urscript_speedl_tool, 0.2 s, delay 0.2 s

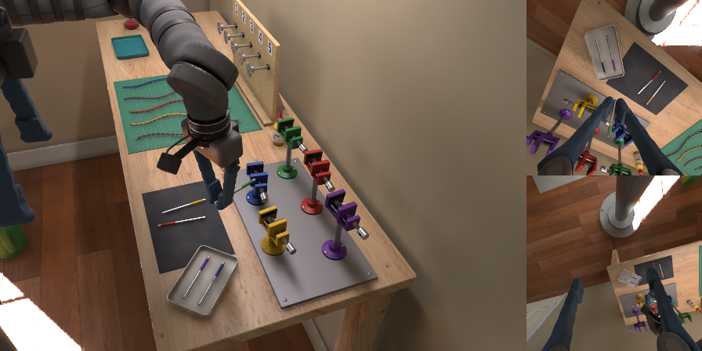R -250 313 355, 0 100 0, -24 0 97, 124. L -57 537 546, 6 100 6, -71 0 71, 4. Camera 677, 3 66 75, 100 -4 0

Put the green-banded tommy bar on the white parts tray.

speedl(in_tool([0.000, 0.000, 0.000, 0.00, 0.00, 0.00]), a=5) # right
rq_move(0) # right
speedl(in_tool([0.174, -0.045, 0.122, -0.06, 0.04, -0.59]), a=5) # left
rq_move(255) # left
